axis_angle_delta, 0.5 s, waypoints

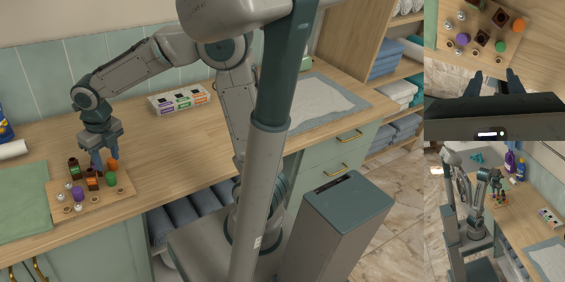R 377 292 143, 0 -1 -100, 40 -92 0, 46. Base. Camera -323 397 778, 64 -41 -64, -51 -86 4

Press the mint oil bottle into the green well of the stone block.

position: 0.3 1.9 -0.7; rotation: 0.43 -0.37 0.82 1.2
base: 0.0 0.0 0.0
